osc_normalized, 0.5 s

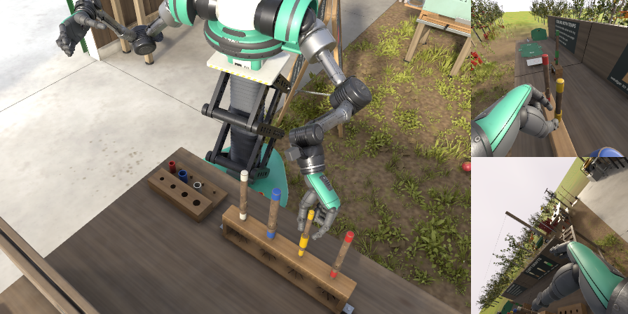R 490 -270 424, 35 94 4, 93 -34 -10, 96, tips 15 -12 123, 21 106 124, 4 106 125, -13 107 122, -28 104 102. L 641 496 197, 54 -10 -84, -17 -99 1, 10, tips 16 -30 125, 15 -65 126, 6 -44 70, -10 -41 62, -21 -40 56. Base. Camera 1144 566 953, -61 -32 -73, -47 88 0

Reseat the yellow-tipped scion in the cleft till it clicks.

[0.000, 0.000, 0.000, 0.000, 0.000, 0.000, -1.00, 0.000, 0.000, 0.000, 0.000, 0.000, 0.000, 0.000, 0.000, 0.000, 0.000, 0.000, 0.000, 0.000, 0.000, 0.000, -0.234, 0.044, 0.395, -0.014, -0.092, -0.006, 0.59, -0.006, 0.028, 0.000, -0.006, -0.023, 0.000, 0.001, 0.001, 0.025, 0.001, 0.000, 0.023, -0.002, 0.004, 0.012, 0.000, 0.000, 0.000]
